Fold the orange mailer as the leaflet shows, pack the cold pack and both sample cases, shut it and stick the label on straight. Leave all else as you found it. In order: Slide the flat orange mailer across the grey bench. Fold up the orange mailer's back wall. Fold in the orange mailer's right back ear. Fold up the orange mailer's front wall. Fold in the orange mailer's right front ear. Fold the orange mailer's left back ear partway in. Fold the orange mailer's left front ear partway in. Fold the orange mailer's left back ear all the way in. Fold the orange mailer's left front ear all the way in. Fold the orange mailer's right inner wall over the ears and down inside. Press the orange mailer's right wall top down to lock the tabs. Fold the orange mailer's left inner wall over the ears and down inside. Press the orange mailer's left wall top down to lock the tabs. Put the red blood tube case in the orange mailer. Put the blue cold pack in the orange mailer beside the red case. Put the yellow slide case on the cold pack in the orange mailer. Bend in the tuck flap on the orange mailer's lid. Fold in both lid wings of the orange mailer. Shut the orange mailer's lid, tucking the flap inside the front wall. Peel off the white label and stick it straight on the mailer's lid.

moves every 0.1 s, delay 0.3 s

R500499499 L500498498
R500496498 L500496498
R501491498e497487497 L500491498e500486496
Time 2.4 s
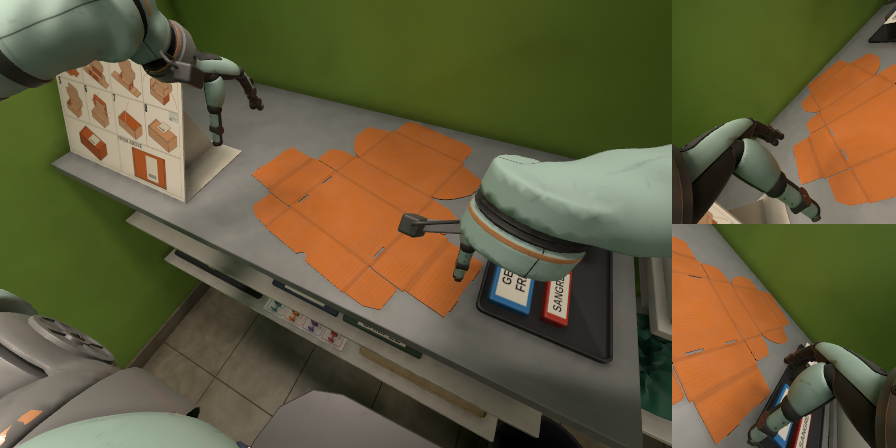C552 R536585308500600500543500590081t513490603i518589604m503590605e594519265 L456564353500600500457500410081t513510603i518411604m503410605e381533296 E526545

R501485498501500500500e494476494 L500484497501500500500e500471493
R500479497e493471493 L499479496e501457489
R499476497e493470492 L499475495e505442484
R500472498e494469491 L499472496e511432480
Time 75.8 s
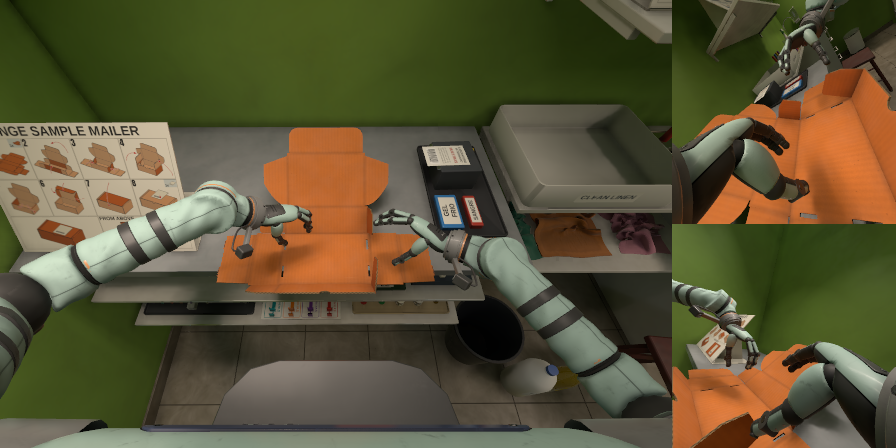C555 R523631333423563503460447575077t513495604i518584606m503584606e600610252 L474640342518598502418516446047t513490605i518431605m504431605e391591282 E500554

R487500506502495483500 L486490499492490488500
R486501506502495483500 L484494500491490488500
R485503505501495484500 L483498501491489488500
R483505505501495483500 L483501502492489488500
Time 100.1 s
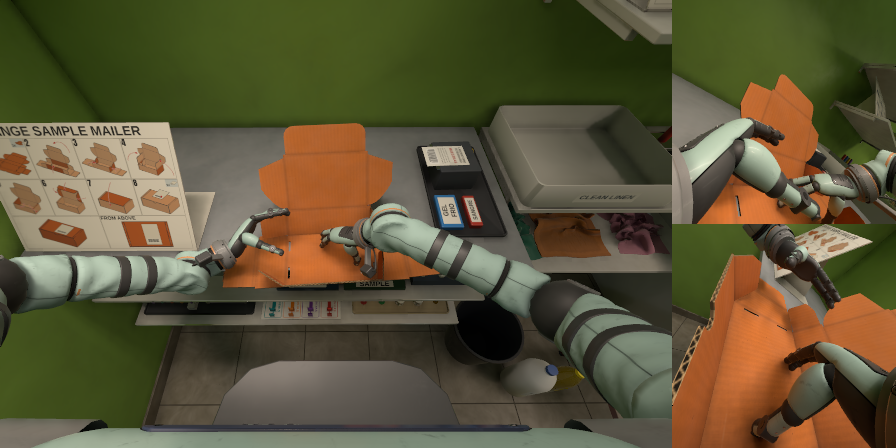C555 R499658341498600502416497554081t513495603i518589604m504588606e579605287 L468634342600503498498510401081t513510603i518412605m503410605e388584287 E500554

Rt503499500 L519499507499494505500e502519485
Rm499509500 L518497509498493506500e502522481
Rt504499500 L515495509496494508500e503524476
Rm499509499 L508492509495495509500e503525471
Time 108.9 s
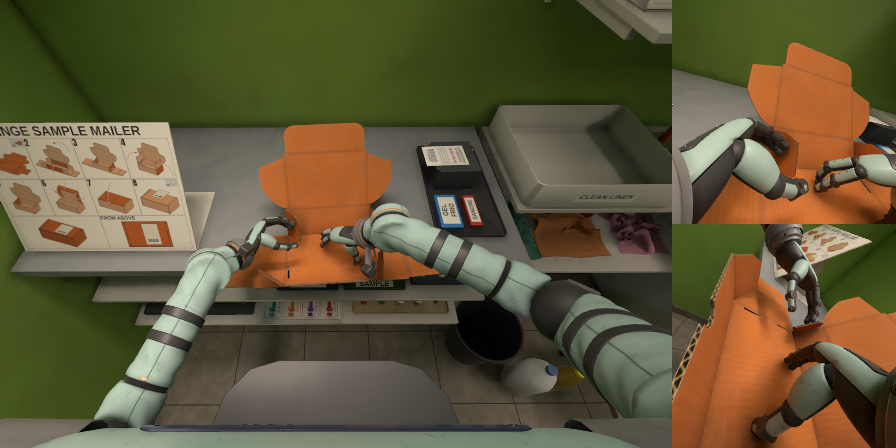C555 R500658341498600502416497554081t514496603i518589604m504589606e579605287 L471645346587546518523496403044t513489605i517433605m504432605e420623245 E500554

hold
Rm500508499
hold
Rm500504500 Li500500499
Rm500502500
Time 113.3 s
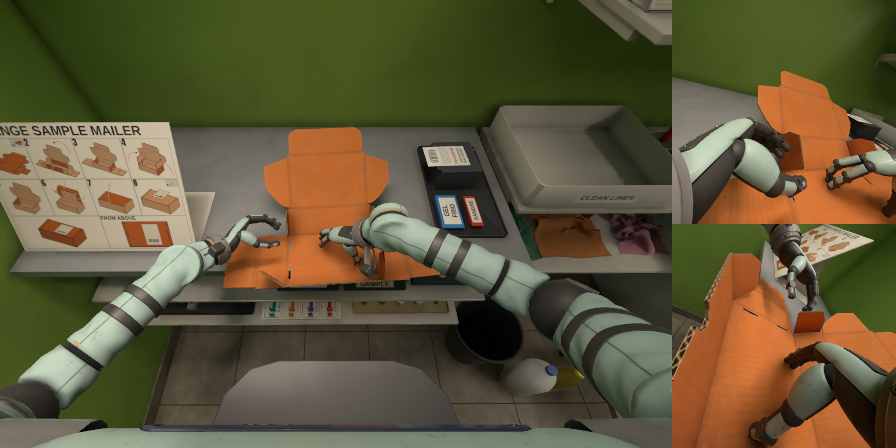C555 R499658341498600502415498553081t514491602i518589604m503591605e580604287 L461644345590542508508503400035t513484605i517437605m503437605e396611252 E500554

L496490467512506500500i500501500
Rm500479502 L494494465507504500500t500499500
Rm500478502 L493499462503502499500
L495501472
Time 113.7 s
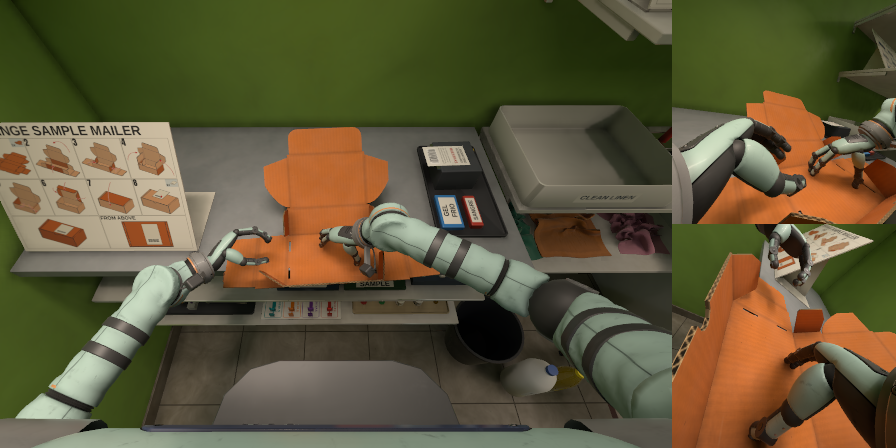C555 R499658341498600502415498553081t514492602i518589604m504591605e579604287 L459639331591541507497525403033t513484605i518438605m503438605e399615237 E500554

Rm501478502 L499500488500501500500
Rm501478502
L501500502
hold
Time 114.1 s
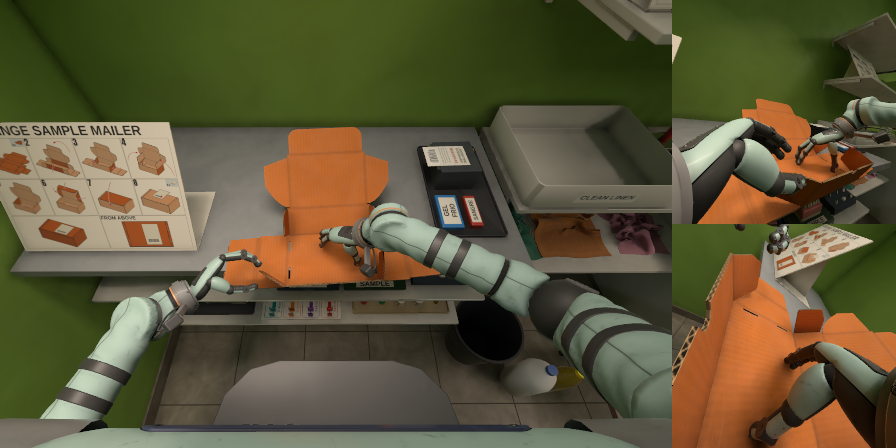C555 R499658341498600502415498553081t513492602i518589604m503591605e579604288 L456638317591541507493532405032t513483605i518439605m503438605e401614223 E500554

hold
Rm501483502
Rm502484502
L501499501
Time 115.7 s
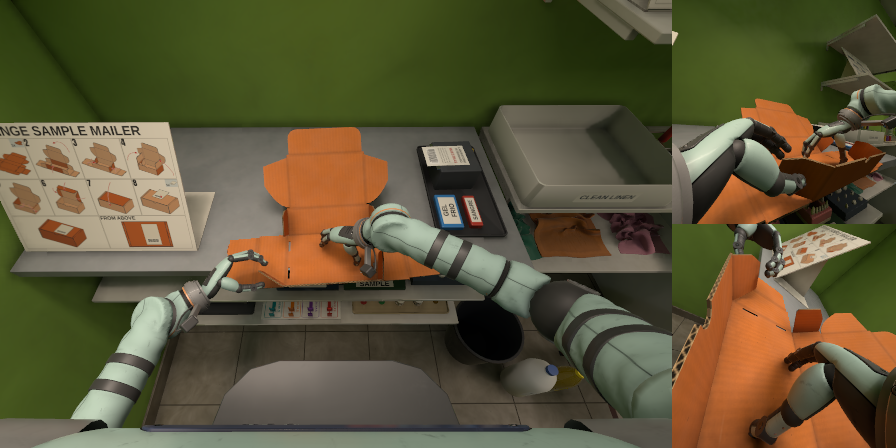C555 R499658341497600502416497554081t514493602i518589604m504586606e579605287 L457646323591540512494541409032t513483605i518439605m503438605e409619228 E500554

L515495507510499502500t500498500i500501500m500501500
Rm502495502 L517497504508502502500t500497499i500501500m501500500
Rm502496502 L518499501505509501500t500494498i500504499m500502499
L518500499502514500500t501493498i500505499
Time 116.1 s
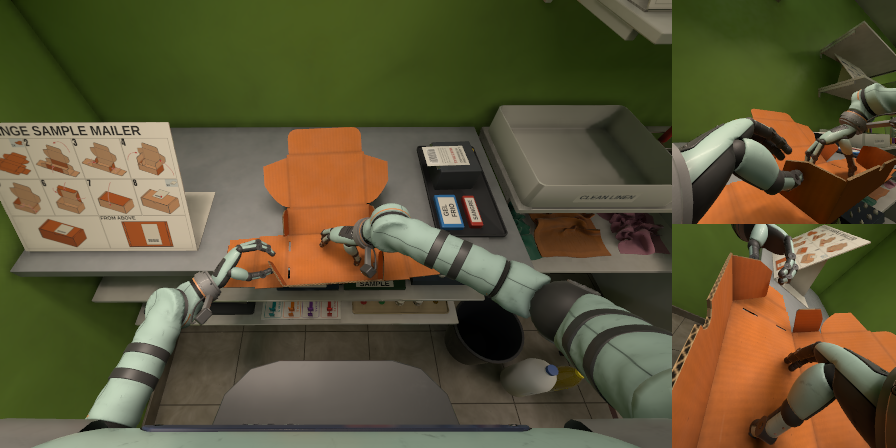C555 R499658341498600502416497554081t514493602i518589604m504587606e579605287 L461644328590541518493552415023t513477604i518443605m503441605e415622232 E500554

Rm502496502 L517501497500516500500t501494499m500503500
Rm502497502 L512501496500514500500t501495499i500503500m500502500
L505500498t501495499i500503500m500503500
Rm501498501 Lt501494498i500504499m500503499
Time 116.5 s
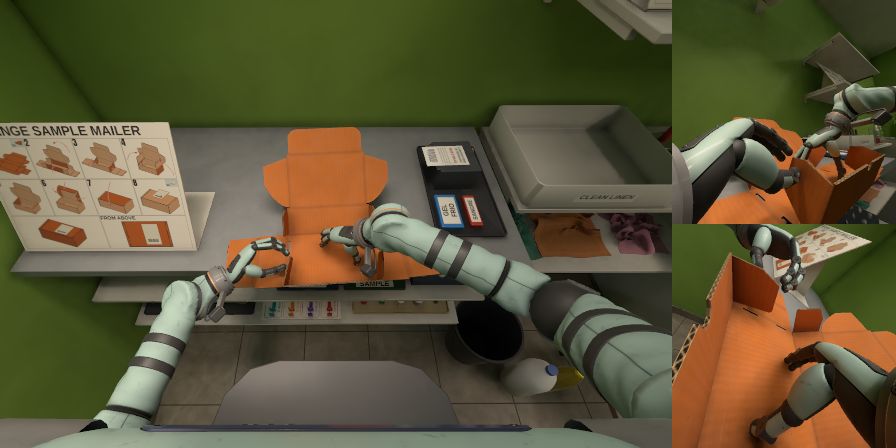C555 R499658341498600502416497554081t514494603i518589604m504587606e579605287 L469643328591541511483559421016t513473603i518445604m503443604e417623238 E500554

Rm501499501 Lt501494499i500505499m500504500
Lt501494499i500505499m500503500
Lt500495499i500504499m500503500
Rm501500502 Lt500494498i499505499m500504499
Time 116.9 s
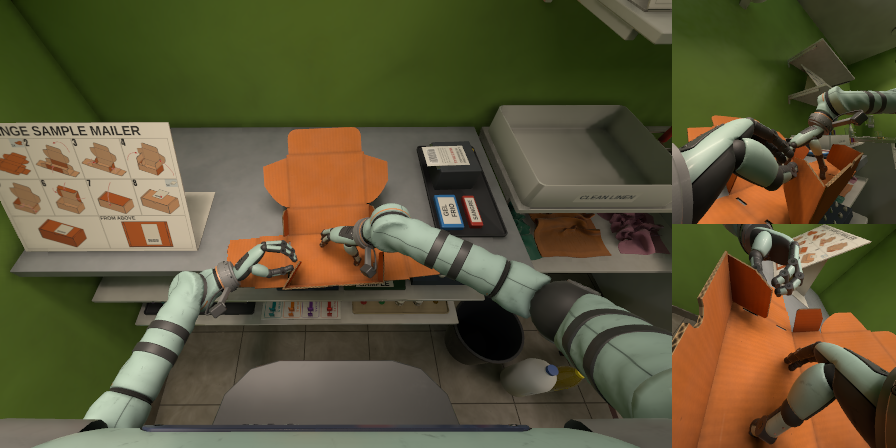C555 R499658341498600502416497554081t514494603i518589604m504587606e579605287 L473644326591540500474559424008t513468602i518449604m503445604e416622242 E500554

L501499500t500497499i499503499
Rm501501502 Lt499511504i500495502m500499501
L501499501m500497502
Lt500511504
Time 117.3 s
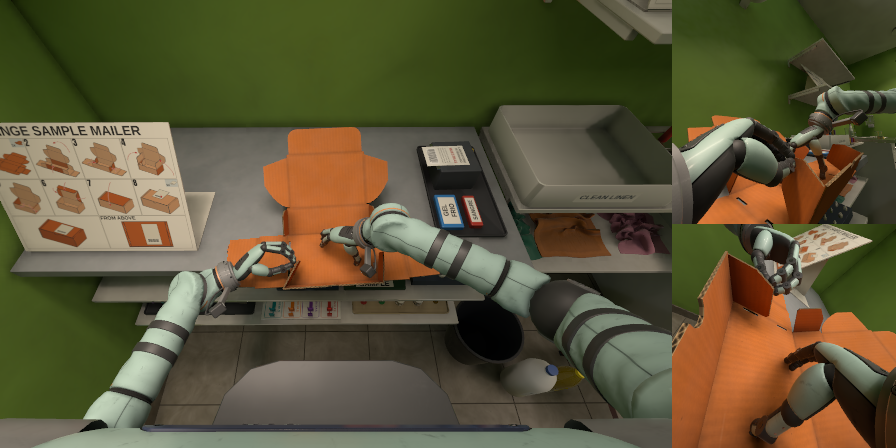C555 R499658341498600502416497554081t514494603i518589604m504588605e579605287 L472644326591541500474559424000t514462601i518453603m503450604e416622242 E500554

Rm502501501 Lt500508502
Rm502502501 Lt500506501
hold
hold
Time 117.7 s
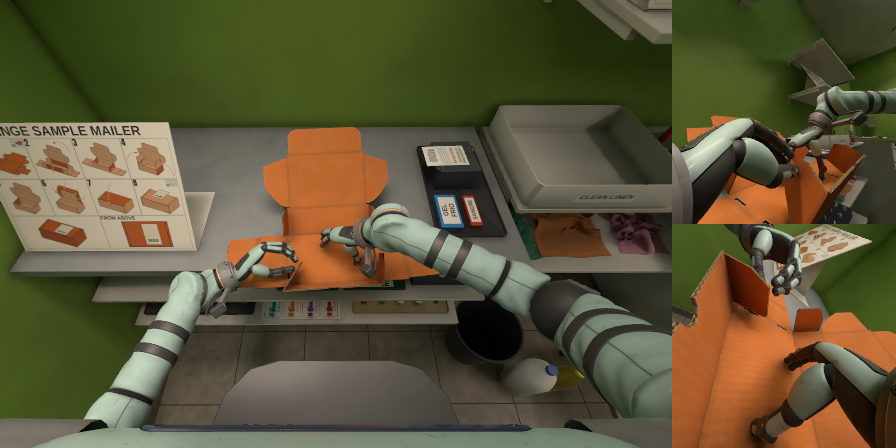C555 R499658341498600502416497554081t514495603i518589604m503588606e579605287 L473643326591541500474559424009t513470604i518449605m503449605e416622242 E500554

Rm501503501
hold
hold
Rm501504501 Lt500501500
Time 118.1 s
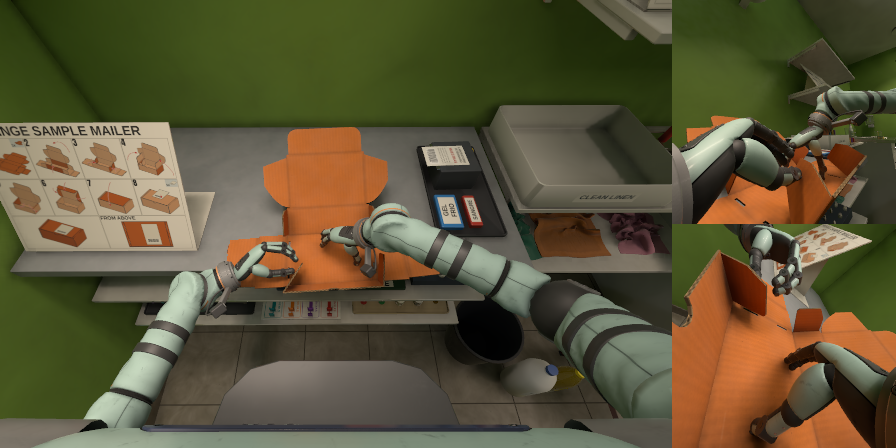C555 R500658341498600502416497554081t514495603i518589604m504588605e579605287 L473643326591541500474559424013t513474605i518448605m503448605e416622242 E500554

hold
Lt500501500
Lt500499500
Rm501505500
hold
hold
Rm501505500
Rm501506500
hold
Lt500499500
hold
hold
hold
Rm501507500
hold
hold
hold
Lt501500500
hold
Rm501508500
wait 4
Lt500501500
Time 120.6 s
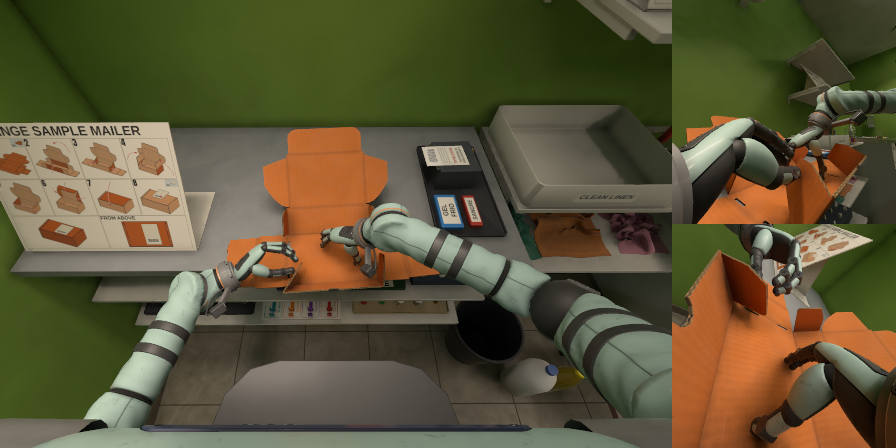C555 R500658341498600502416498554081t514495603i518589604m504589605e579604287 L473643326591541500474559424012t513473605i518448605m503448605e416622242 E500554

Rm500502500
Rm500500501 L500500501
Rm500498501
Rm500496501
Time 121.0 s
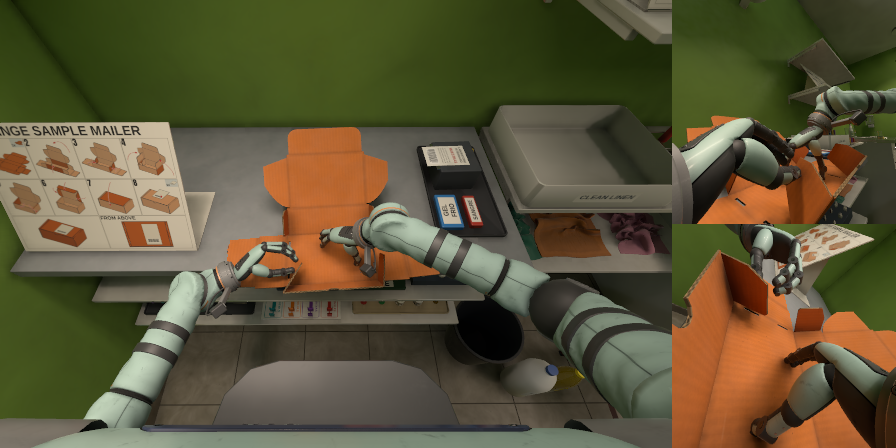C555 R500658341499600501416499554081t514495603i518589604m504595605e579604288 L473644326591541500474559424012t513473604i518448605m503448605e416622242 E500554

Rm500495502
Rm500494502
Rm500493502
Rm500492502 Lt500501500
Rm500491502
Rm500490503
Rm500489503
Rm500488503
Rm500487503 Lt500502500
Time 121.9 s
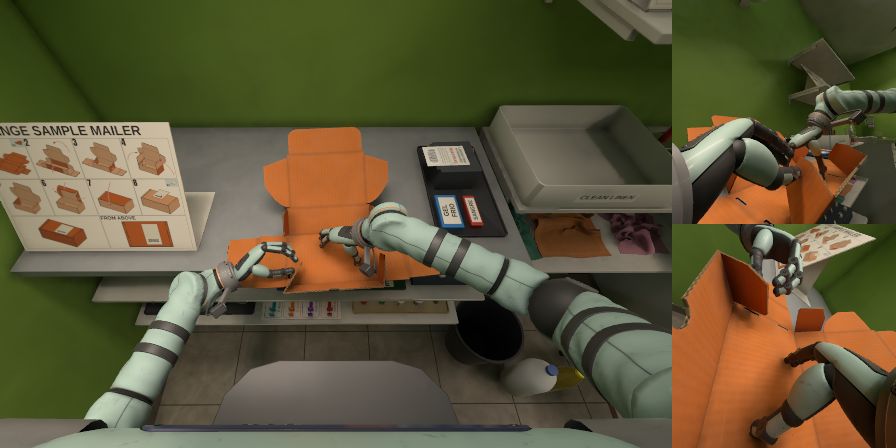C555 R499658341499600501415499553081t513494602i518589604m504595604e579604288 L473644326591540500474559424012t513473604i518448605m503448605e416622242 E500554

Rm500486503
Rm500485503
Rm500484503
hold
Rm500483503 Lt500500501
Rm500482503
Rm500481503
hold
Rm500480503
Rm500479503
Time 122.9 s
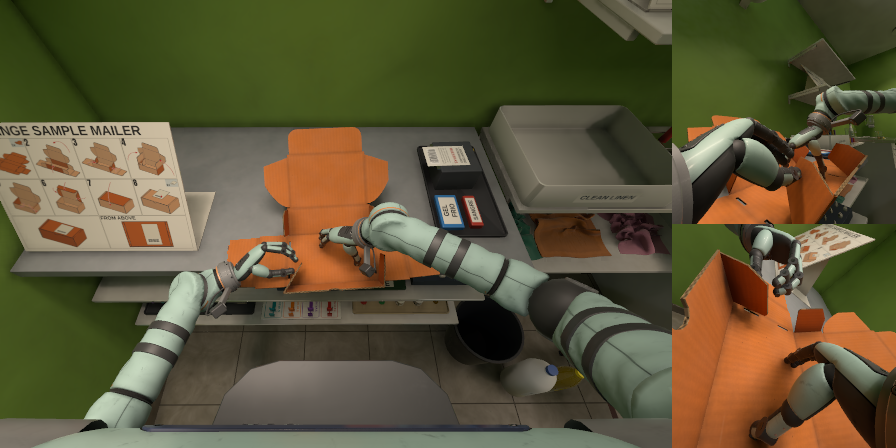C555 R499658341499600501415499553081t513493602i518589604m503594604e579604288 L473644326591540500474559424013t513474605i518448605m503448605e416622242 E500554

Rm500478503 Lt499500500
hold
Rm500477503
hold
Rm501476502
hold
Rm501476502
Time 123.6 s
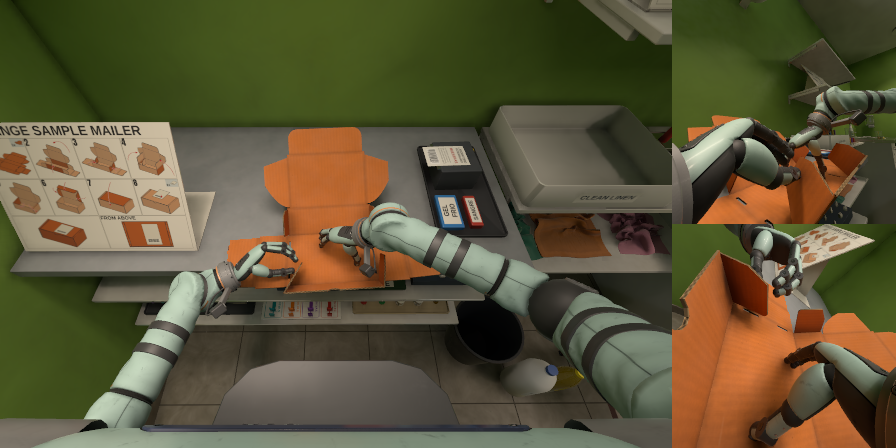C555 R499658341498600501415498553081t513492602i518589604m503593605e579604287 L473644326591540500474559424012t512473605i518448605m503448605e416622242 E500554

Lt501500499
Rm500479502
hold
Rm500481502 Lt501500500
hold
Rm500483502 L503500499500503500500
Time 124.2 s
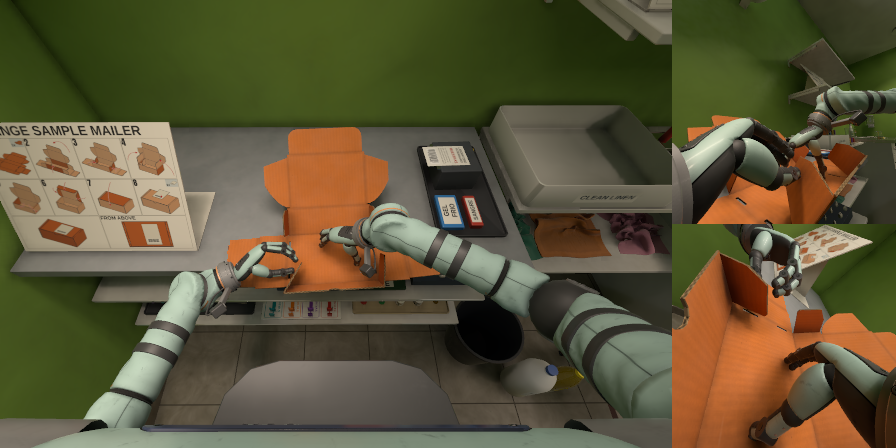C555 R499658341498600502415497553081t514492602i518589604m504588605e579605287 L473644326591540500474559424012t512473604i518448605m503448605e416622242 E500554

L509501495500509500500
Rm500484502 L514503492499514500500t501500501
L514504490499516500500
Rm500485502 L512506489500516500500
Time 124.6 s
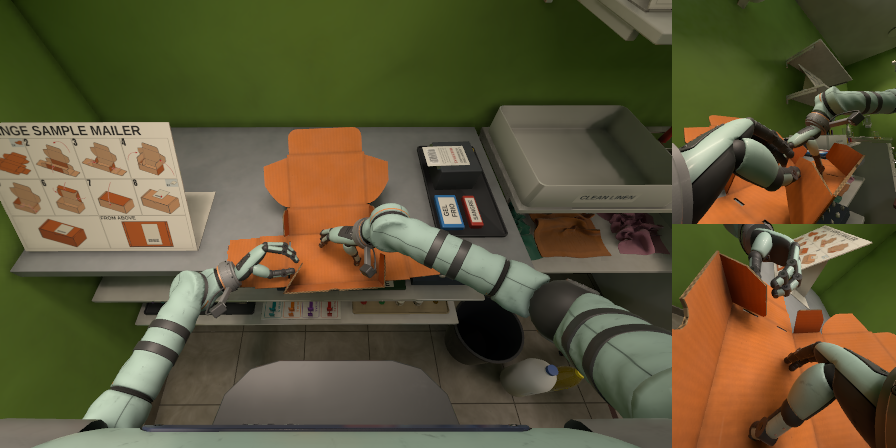C555 R499658341498600502415497553081t513492602i518589604m503587605e579605287 L474644325591540496471559425012t512473604i518448605m503448605e416622242 E500554

Rm500485503 L509506490500513501500
Rm500486503 L507506492500510501500t501501500
L505505494500506500500
Rm500487502 L503503496t500502500
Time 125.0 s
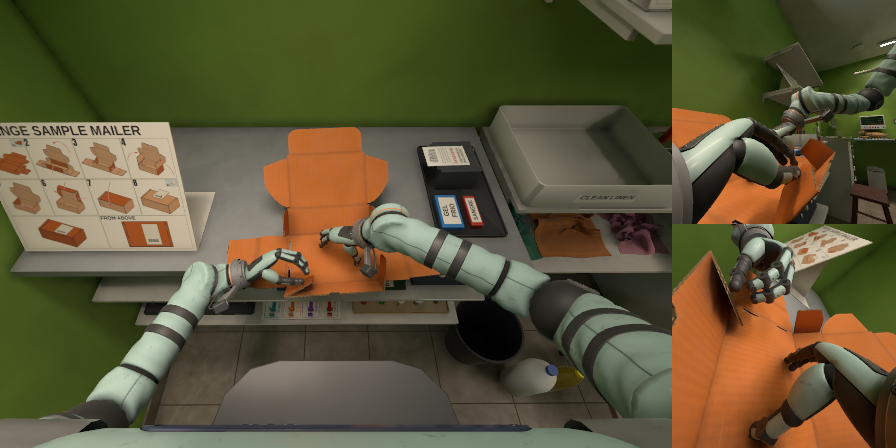C555 R499658341498600502415497553081t513492602i518589604m503587605e579605287 L479646320588540476455559433011t513472605i518448605m503448605e415621250 E500554

Rm500487502
Rm500488502 L499498502500498500500
L495493508500492500500t500503501
Rm500489502 L491489512500487500500
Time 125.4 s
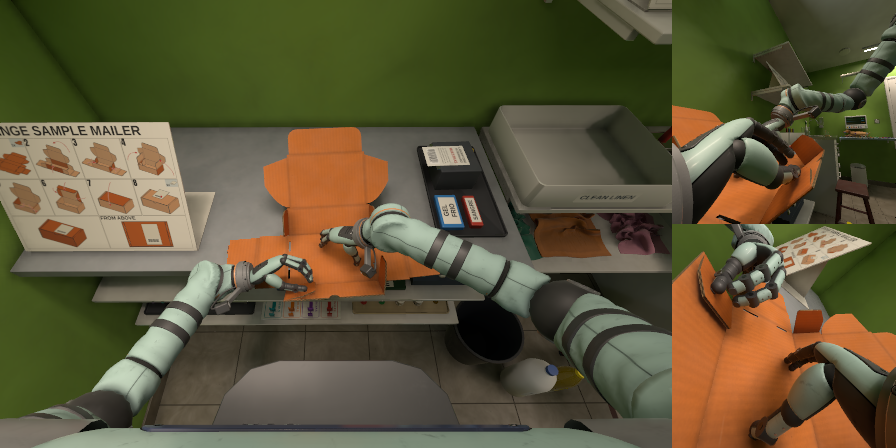C555 R499658341497600502415497553081t514493602i518589604m503587606e579605287 L481648317586540469450559437011t513472604i518448605m503448605e416620253 E500554

L487489511500484500500
Rm500490502 L484491508500482500500
L482492505500481500500t499500500
Rm500491502 L480494503500481500500t499504499i500497500m500496500
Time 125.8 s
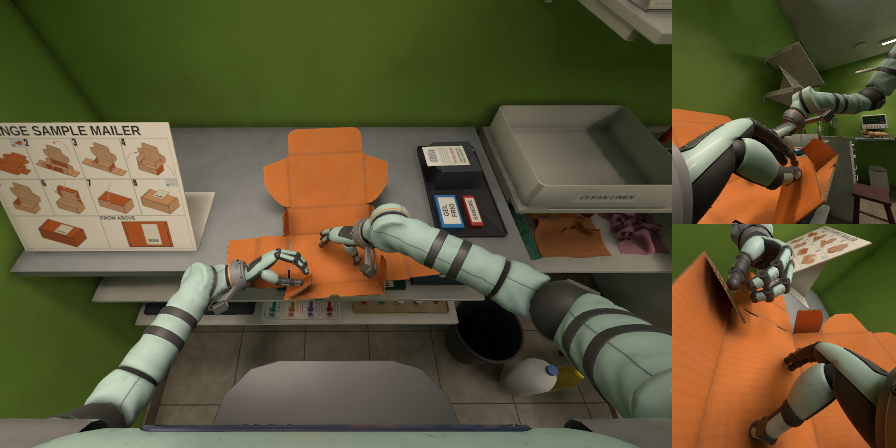C555 R499658341497600502415497553081t514493602i518589604m503587606e579605287 L478645321589541481459559431013t513474605i518448605m503448605e415621249 E500554

L478495502500482500500t499510499i500491500m500491500e502500472
Rm500491502 L476500500500485501500t500513499i500487500m500487500
Rm500491502 L475511493499492504500t500510500
Rm500492502 L478521488499499505500
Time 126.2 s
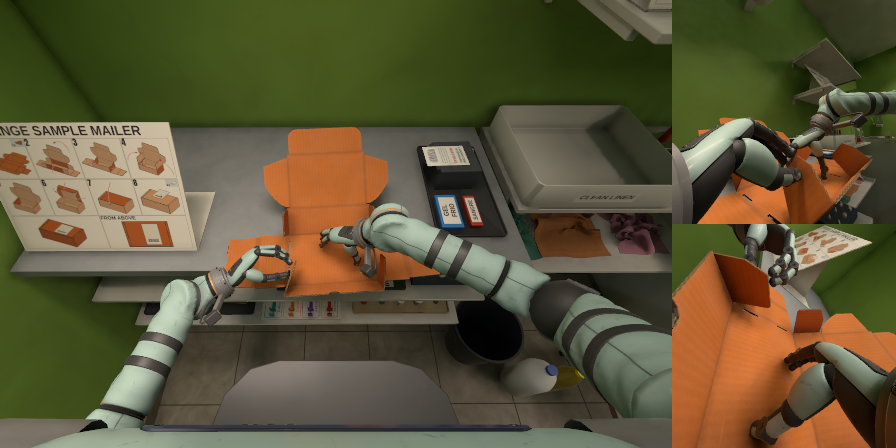C555 R499658341498600502415497553081t513493602i518589604m503588606e579605287 L469642324591541507480559422017t512476605i518447605m503446605e416622237 E500554

L484526490499501504500t500502500
L491526496
R503509499m500493502 L495520500
R503508499 L498512502
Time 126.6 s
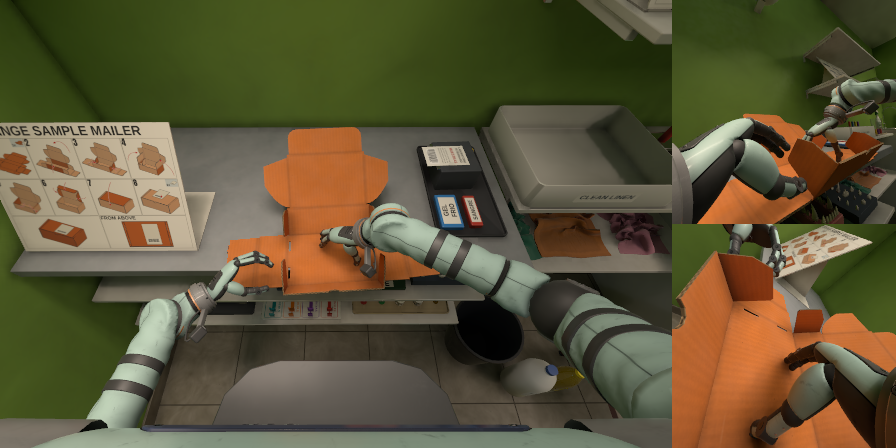C555 R499658341498600502415497553081t513493602i518589604m503588605e579604288 L459649320587546516484557420040t512487604i518435605m503435605e414621229 E500554

R502507499498502498500 L499506505
R502507498498503498500m500493502 L499501507
R502507498498503498500 L499499510500501500500
R502507499498504498500 L498499512500503500500
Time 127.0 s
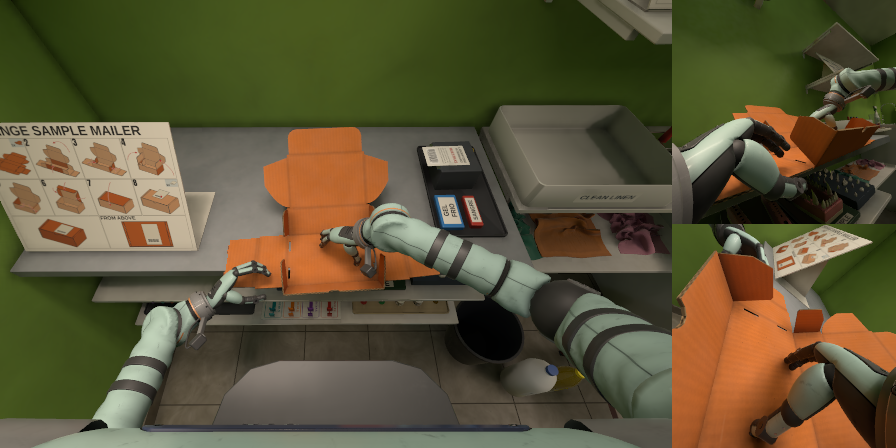C555 R499658341498600502416497554081t514494603i518589604m504589606e579604287 L456657320587547515484557420040t512487604i518435605m503435605e416622230 E500554

R502507499498504498500m499493502 L498499513500504500500
R502507499498503498500 L498499512500504501500
L499499508t499497500
L500496503499501500500t499500500i500495500m500495500
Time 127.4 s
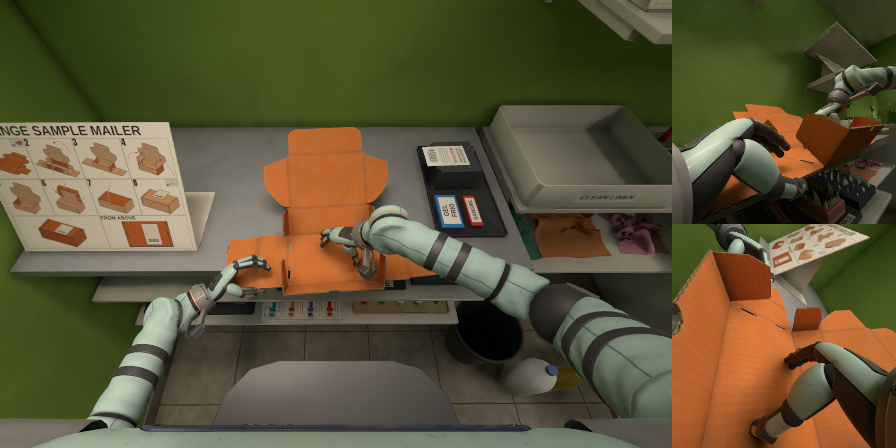C555 R499658341498600502418497557081t514494603i518589604m505589606e579605286 L456657324588546513481557420042t513489604i518435605m503435605e415622235 E500554

L501486498t498506500i500490500m500490500
Rm500493501 L502478498499500499500t498513500i500485500m500485500
L504477504495499496500t499518499i500483500m500483500
L506480512491499493500t500515498m500485499
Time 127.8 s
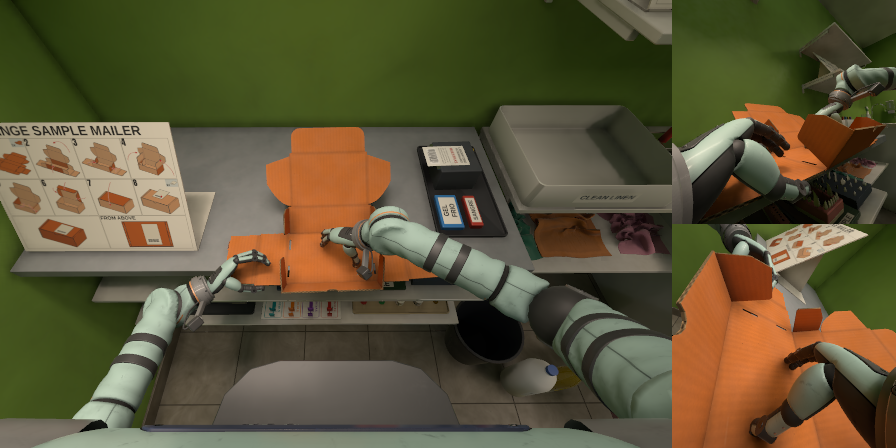C555 R499658341498600502419497559081t514494603i518589604m503590606e579606286 L455656326588547510478557420045t514492605i518434605m503434605e413621240 E500554

L508483518489499491500t501508498i500492498
L509484520488498489500i500497499m500496500
R503507499 L509484521487498489500
L510484521487499489500
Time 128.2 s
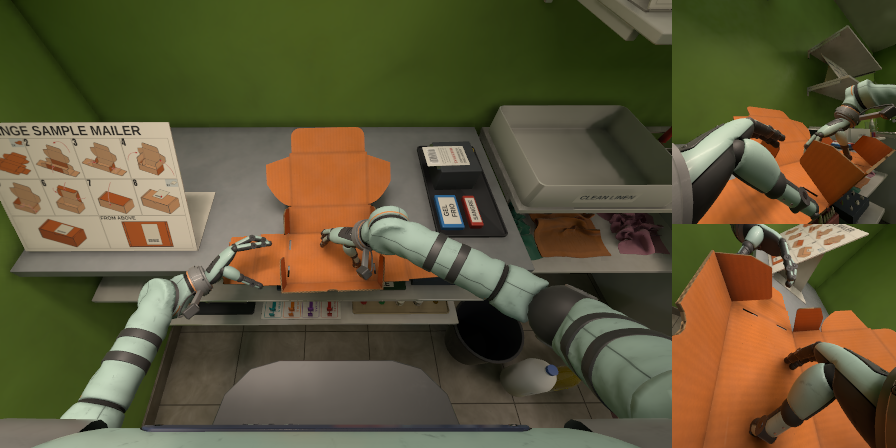C555 R499658341498600502419498559081t514494603i518589604m504590605e579606286 L457646329591541506483550415081t512510603i518413605m503413605e410620239 E500554

Rm499493502 L510485521488498489500
L511487519488498490500
Rt501500500 L514491517487499490500t500499501
L516494516487499490500
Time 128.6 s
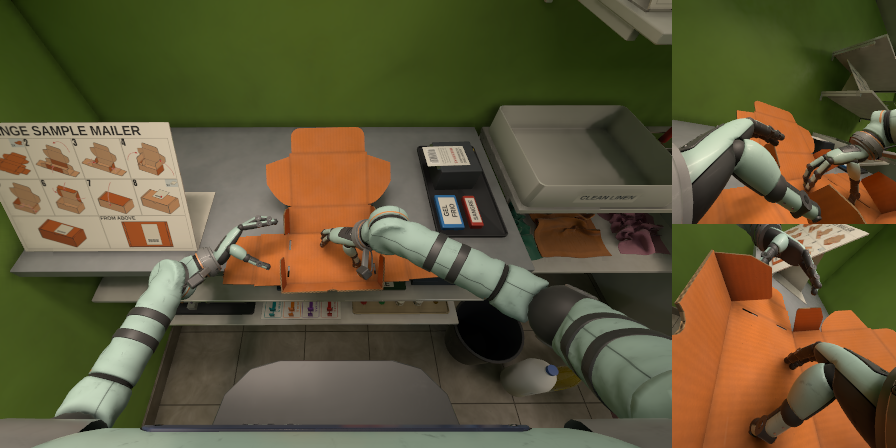C555 R499658341498600501419498559081t515494603i518589604m504590605e579606286 L461639338597526502492534406081t513511603i518412605m503411606e410619246 E500554

L516496515487498490500e504499514
L515498512489498491500
L509499506494499495500
L503498502
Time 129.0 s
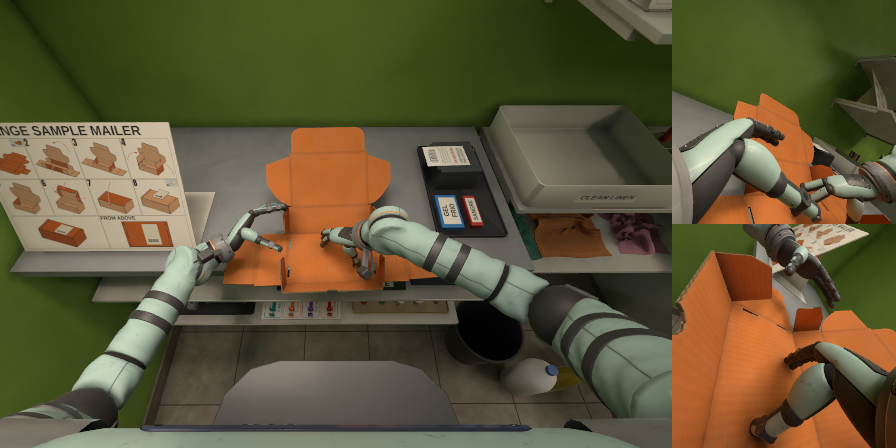C555 R499658341498600501419498559081t515494603i518589604m504590605e579606286 L467635346599510500498516401081t513511603i518412605m503411606e411619253 E500554

hold
hold
hold
hold
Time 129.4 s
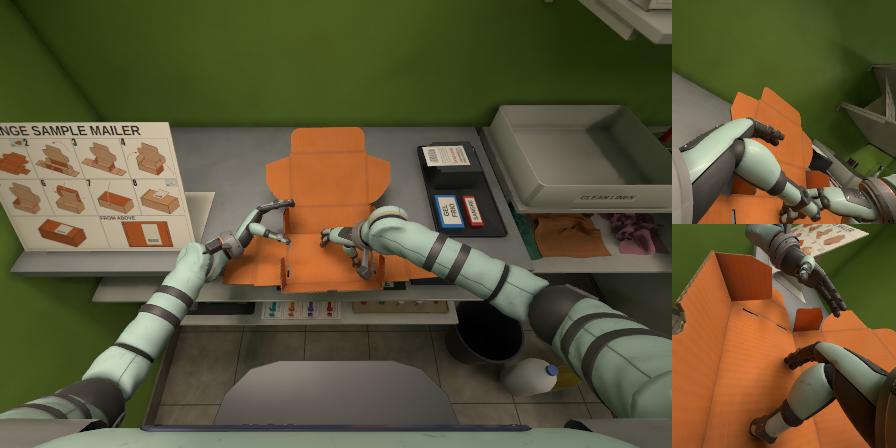C555 R499658340498600501419498559081t515494603i518589604m504590605e579606285 L470635348600503501500508400081t513510603i518412605m503411606e413619256 E500554

Rt501500500 L501499499
hold
hold
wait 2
Rt500500501
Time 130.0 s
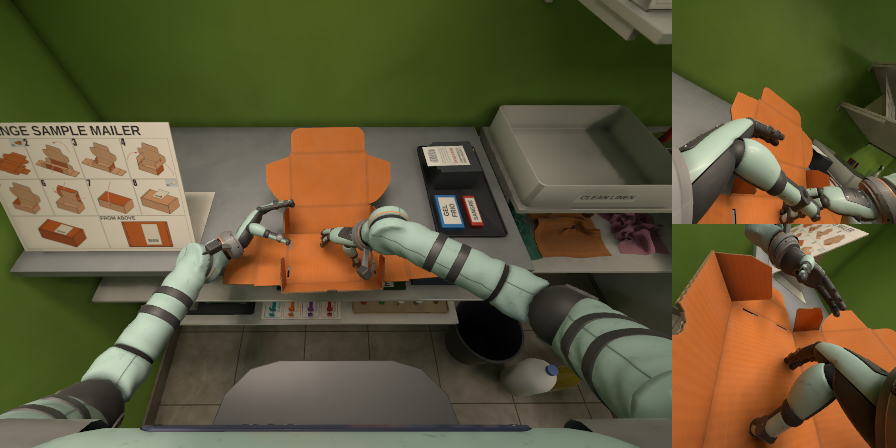C555 R499658340498600501419498559081t514494602i518589604m504590605e579606286 L470635348600504501500508400081t513510603i518412605m503411606e412619256 E500554

hold
hold
hold
Rm499493502
hold
hold
Rt500500499
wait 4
